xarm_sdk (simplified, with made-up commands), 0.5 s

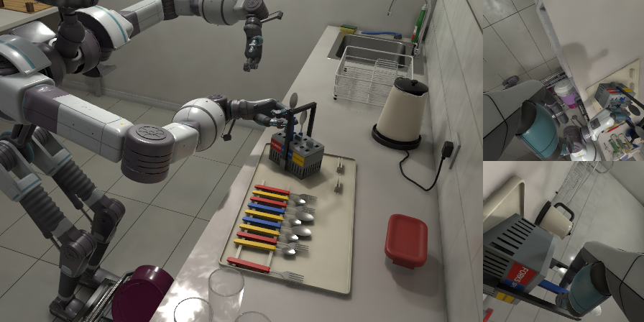R 809 144 1059, 87 -48 7, 46 87 16, 0, tips 21 44 153, 24 73 155, 9 55 80. L 588 413 1139, 16 -99 0, -1 0 100, 29, tips 22 -34 153, 30 -82 155, 6 -83 154. Base. Camera 1009 -1040 1699, -23 80 -56, 94 32 7
right.set_servo_cartesian([808.7, 144.5, 1059.0, 65.1, 80.1, 36.7])
right.set_gripper_position(0)
right.move_thumb(21.1, 43.8, 152.9)
right.move_index(24.1, 72.6, 154.8)
right.move_middle(8.6, 55.4, 80.2)
left.set_servo_cartesian([588.0, 412.6, 1139.5, 89.8, -0.4, 9.2])
left.set_gripper_position(204)
left.move_thumb(21.5, -33.5, 152.9)
left.move_index(29.8, -82.5, 154.8)
left.move_middle(6.0, -82.5, 154.4)
base.move(0.0, 0.0, 0.0)

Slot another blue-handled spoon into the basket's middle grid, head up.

right.set_servo_cartesian([811.3, 145.2, 1030.8, 70.4, 81.3, 41.9])
right.move_thumb(22.0, 50.1, 151.1)
right.move_index(25.0, 66.5, 153.0)
right.move_middle(8.6, 55.4, 80.3)
left.set_servo_cartesian([588.0, 412.8, 1139.3, 89.8, -0.4, 9.2])
left.set_gripper_position(205)
left.move_thumb(21.7, -33.7, 153.0)
left.move_index(29.7, -82.0, 154.9)
left.move_middle(6.0, -82.1, 154.3)
base.move(-0.1, 0.0, 0.0)
